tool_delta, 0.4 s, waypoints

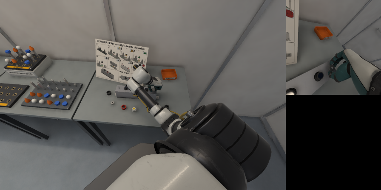R 73 624 522, 0 100 1, 87 -1 49, 20, tips 15 28 124, 24 63 126, 6 63 125, -10 40 66, -21 40 59. Base. Head -41 53. Camera 1539, 0 80 60, 100 0 0

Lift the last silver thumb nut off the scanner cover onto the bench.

R501499500500500467483t501515497i499495498m499493497r500500495l500500497 B500500500
